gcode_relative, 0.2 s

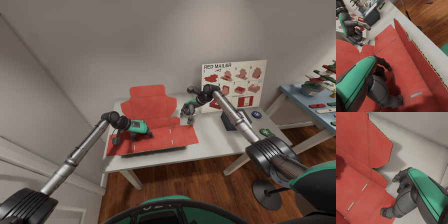R 515 -173 58, -48 36 -80, 88 22 -43, 51, tips 15 2 124, 15 92 125, 6 44 74, -10 40 66, -22 39 60. L 443 75 16, 1 0 -100, -10 100 0, 46, tips 15 -4 123, 16 -87 124, 6 -43 74, -10 -40 66, -22 -39 60. Base. Head -8 46. Camera 96 -11 607, 66 -10 -75, -14 -99 1

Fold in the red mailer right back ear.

T1 G91 G1 X-4.9 Y24.5 Z-3.6 A0.0 B0.0 C0.0 S50.8
T2 G91 G1 X-0.3 Y0.2 Z-1.5 A0.0 B0.0 C0.0 S47.1
T2 M100 (thumb) -2.0 0.1 0.0
